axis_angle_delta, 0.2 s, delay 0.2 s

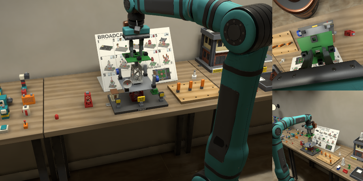R 559 192 248, 0 0 -100, -7 100 0, 31. Camera -605 434 707, 86 -18 -48, -20 -98 0

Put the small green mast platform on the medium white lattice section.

position: 0.0 0.1 -1.0; rotation: 0.67 0.17 -0.72 0.3; gripper: 2.0
